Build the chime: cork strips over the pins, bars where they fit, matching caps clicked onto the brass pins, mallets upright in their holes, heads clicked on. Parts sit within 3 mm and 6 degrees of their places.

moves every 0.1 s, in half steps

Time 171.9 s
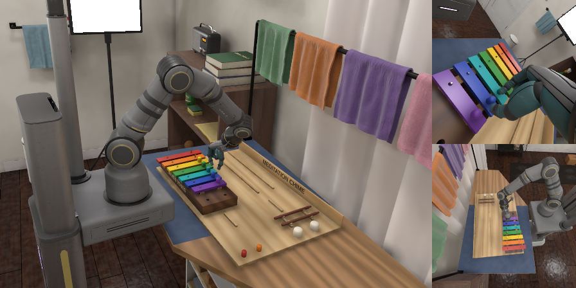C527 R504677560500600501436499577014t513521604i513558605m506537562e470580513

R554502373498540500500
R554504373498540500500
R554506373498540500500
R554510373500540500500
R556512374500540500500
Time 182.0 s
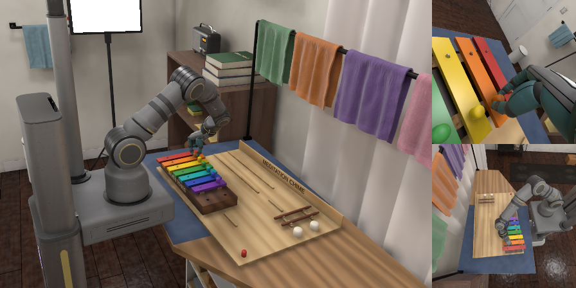C527 R483689605500600499420501560005t513526604i513551606m506538553e478594537

Rt500499500i500502500
Rt500498500
Rt500498500i500503500
Rt500495500i500506500m500499502
Rt500496500m500498504
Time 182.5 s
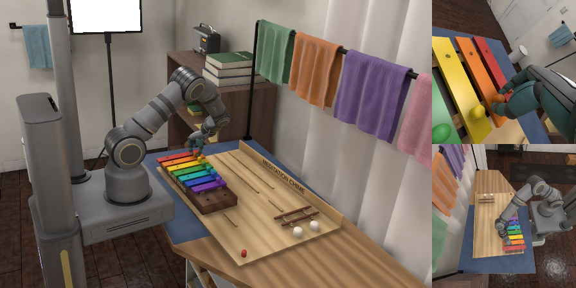C527 R483689605500600499420501560011t513523604i513556606m506537554e478594537

Rm500499506
Rm500499506
R502494499m500501505
R502478499m500500502
R504462493500502500500m500500502
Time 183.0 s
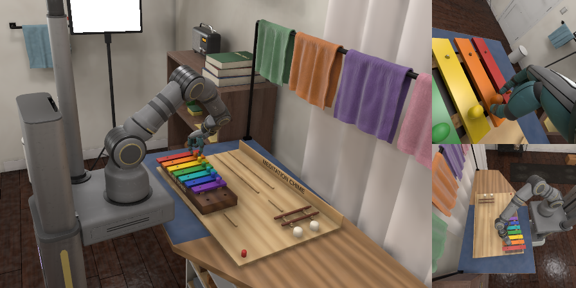C527 R483687605500600499420501560014t513521604i513558606m506536561e477594536

R509450473500506500500m500500501
R516452444500514500500
R529462410500522500500
R536474387500530500500e463448433
R540484374500534500500e459452434
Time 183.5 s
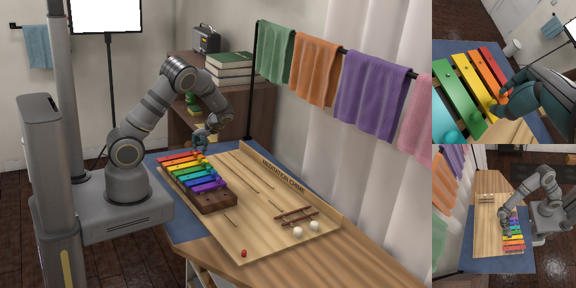C527 R488678589501600500430501571014t513521604i513558606m506536562e472584526

R541490370500536500500
R541494368500538502500
R544496367500540502500
R541498368500540502500
R541500368500542500500
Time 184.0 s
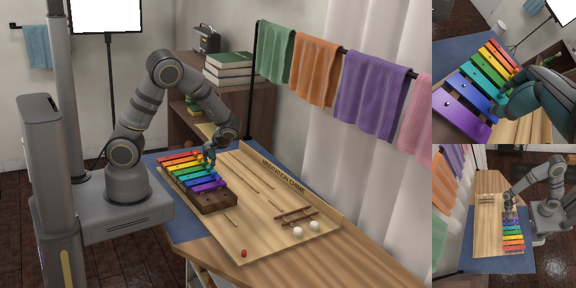C527 R498677560500600500454500589014t513521604i513558606m506536562e463577513

R541502370498542500500
R543504369498544500500
R543506369498544500500
R543508369500544500500
R541510370500544500500
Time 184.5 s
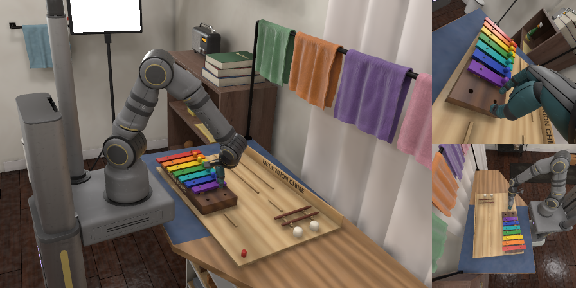C527 R507678531500600500486500599014t513521604i513558606m506536562e460575505

R541512370500542500500
R541514370498542500500
R543516370498542500500
R543520370498542500500
R542524372500540500500
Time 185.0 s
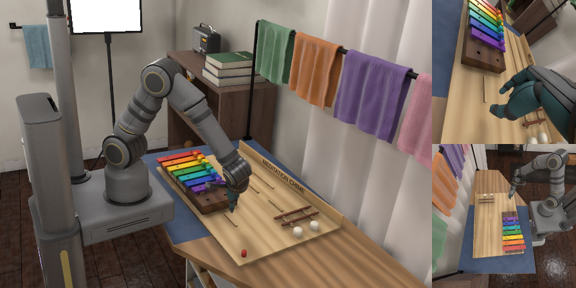C527 R516682503500600500519500598014t513521604i513558606m506536562e464578497

R539532376500536500500
R537538384500532500500
R531544401498528500500
R525546426498522500500
R514546454498516500500
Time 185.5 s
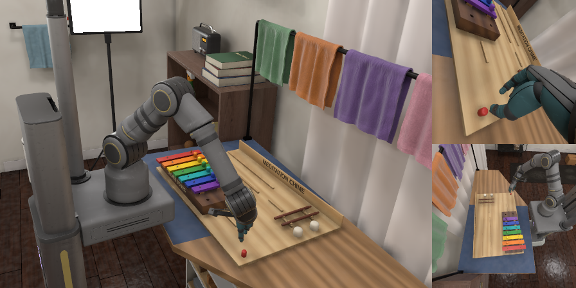C527 R524691480500600500540500592014t513521604i513558606m506536562e471587486

R508538477500510500500
R504524493
hold
hold
hold
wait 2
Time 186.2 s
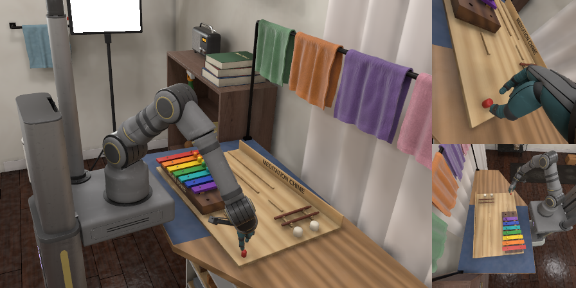C527 R524695479500600501542499591014t513521604i513558606m506536562e473590483

hold
R500500502
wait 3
R501514502
R502528500
R502536500
R502534500
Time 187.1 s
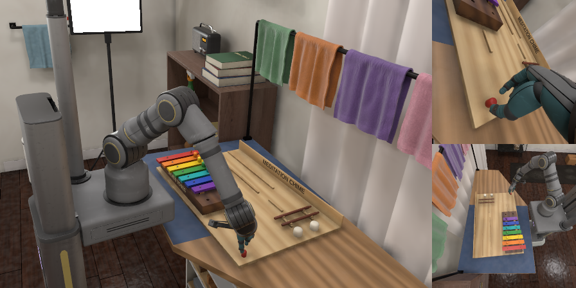C527 R524699479500600501542499591014t513521604i513558606m506536562e475592482

R500530500
R500524502
hold
hold
R500500500
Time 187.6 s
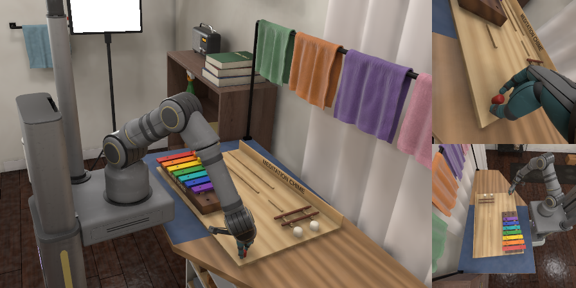C527 R524704479500600501542499591014t513521604i513558606m506536562e477595480

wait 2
Rt500504500i500493499
hold
Rt500504500i500494500
Rt500504500i500496500
Ri500496500
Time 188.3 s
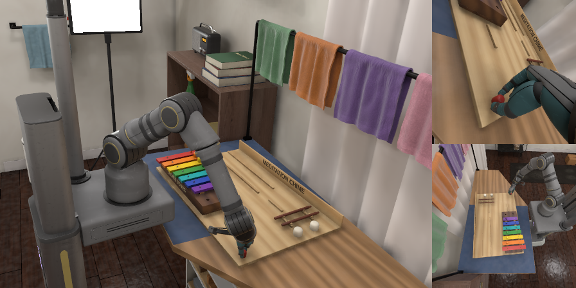C527 R524704479500600501542499591006t513525604i513552606m506536562e477595480

Rt500501500
Rt500503499i501496499
Rt500507498i501492497m500500498
Rt501509497i502491497m500500497
Rt501510497i501491497
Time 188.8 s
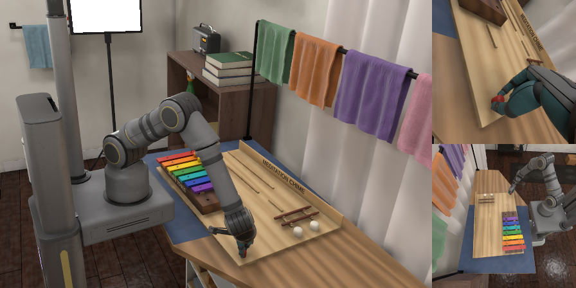C527 R524704479500600501542499591004t513526604i513549605m506536560e477595480

R502492500m500500497
R502478500m500500497
R499460506500498500500
R496440516500492500500m500500497
R488428538500486500500
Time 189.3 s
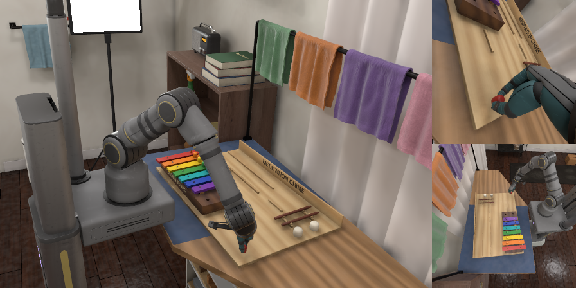C527 R524698480500600501541499591004t513526604i513549605m506536556e474591482

R479424567500480500500
R469428597500474502500m500500498
R462438620500468502500
R458448636500464502500
R454458643502460500500m500501499
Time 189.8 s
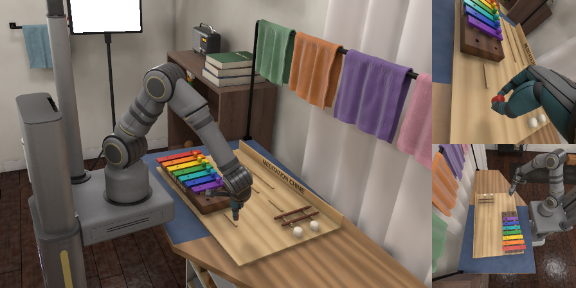C527 R517683500500600500522500598004t513526604i513549605m506537554e465579495

R453466647502458500500
R453474647502458500500
R452478649500458500500
R452482649500458500500
R452486649502456500500
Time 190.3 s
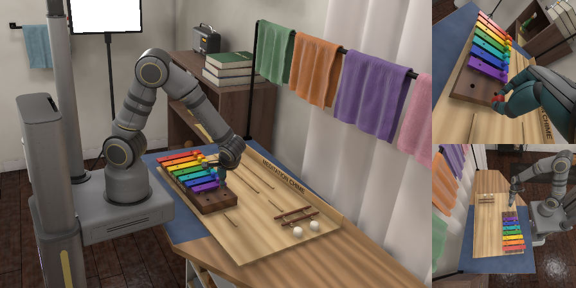C527 R506677533500600499490501600004t513526604i513549605m506538553e457574506

R452490649501456502500
R452492649501456502500
R452494649502456500500
R451496648502456500500
R451500648502458500500
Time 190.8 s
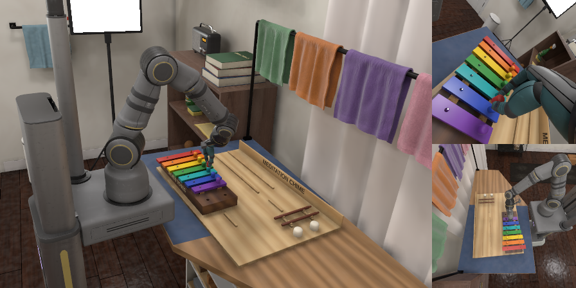C527 R495675566500600500457500590004t513526604i513549605m506538553e460575514

R452504649502460500500
R454508649502462500500
R453510645502464500500
R455516637502468500500
R461520622502472499500
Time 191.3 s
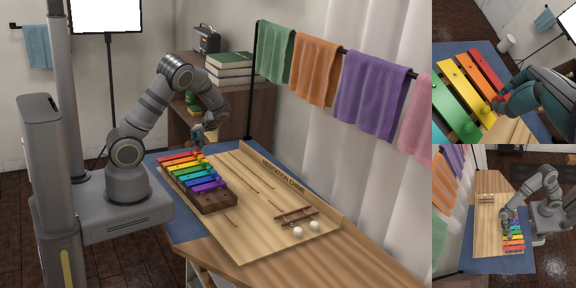C527 R484677598499600499433500574004t513526604i513549605m506538553e471584528

R468524601502476499500
R477528575502482499500
R486532546500488500500
R494528523
hold
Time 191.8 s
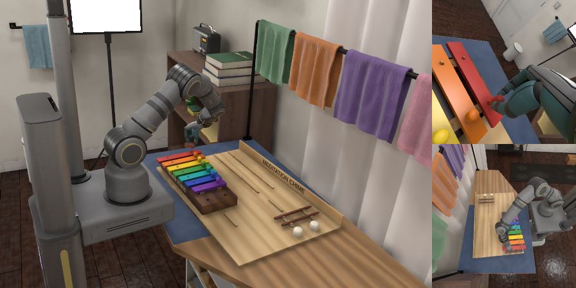C527 R478683614499600499424500564004t513526604i513549605m506538553e475594540

R502506500t502509498
hold
hold
hold
hold
